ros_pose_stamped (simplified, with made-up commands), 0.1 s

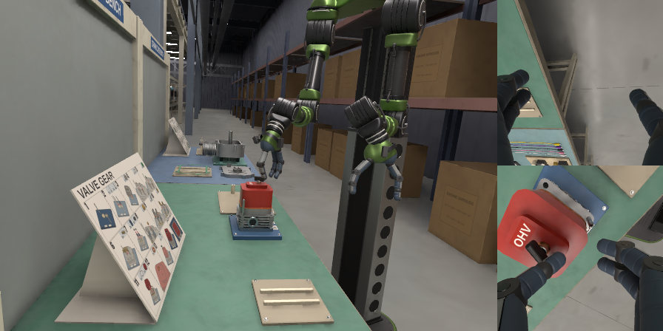R 508 112 191, 0 0 -100, -93 -38 1, 34, tips 0 -25 145, 12 27 146, -12 27 146. L 333 417 201, 17 13 -98, -84 54 -7, 111, tips 0 65 146, 12 -63 147, -12 -63 147. Base. Camera 1092 1058 437, -46 -87 -19, -89 46 6
right_pose: {position: {x: 0.5082, y: 0.1123, z: 0.1905}, orientation: {x: 0.829, y: -0.559, z: -0.001, w: 0.003}}
right_gripper: {position: 0.0341}
right_thumb: {thumb_x: 0.0000, thumb_y: -0.0246, thumb_z: 0.1447}
right_index: {index_x: 0.0115, index_y: 0.0266, index_z: 0.1462}
right_middle: {middle_x: -0.0115, middle_y: 0.0266, middle_z: 0.1464}
left_pose: {position: {x: 0.3333, y: 0.4173, z: 0.2009}, orientation: {x: -0.480, y: 0.871, z: 0.017, w: 0.105}}
left_gripper: {position: 0.1112}
left_thumb: {thumb_x: 0.0000, thumb_y: 0.0651, thumb_z: 0.1456}
left_index: {index_x: 0.0115, index_y: -0.0630, index_z: 0.1471}
left_middle: {middle_x: -0.0115, middle_y: -0.0634, middle_z: 0.1468}
base: {forward: 0.0000, left: 0.0000, turn_left: 0.000}

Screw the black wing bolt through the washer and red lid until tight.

right_pose: {position: {x: 0.5231, y: 0.1293, z: 0.1899}, orientation: {x: 0.830, y: -0.557, z: -0.001, w: 0.003}}
right_gripper: {position: 0.0352}
right_thumb: {thumb_x: 0.0000, thumb_y: -0.0262, thumb_z: 0.1451}
right_index: {index_x: 0.0115, index_y: 0.0268, index_z: 0.1461}
right_middle: {middle_x: -0.0115, middle_y: 0.0263, middle_z: 0.1463}
left_pose: {position: {x: 0.3338, y: 0.4178, z: 0.2005}, orientation: {x: -0.480, y: 0.871, z: 0.017, w: 0.105}}
left_thumb: {thumb_x: 0.0000, thumb_y: 0.0646, thumb_z: 0.1456}
left_index: {index_x: 0.0115, index_y: -0.0633, index_z: 0.1470}
left_middle: {middle_x: -0.0115, middle_y: -0.0637, middle_z: 0.1468}
base: {forward: 0.0000, left: 0.0001, turn_left: 0.000}
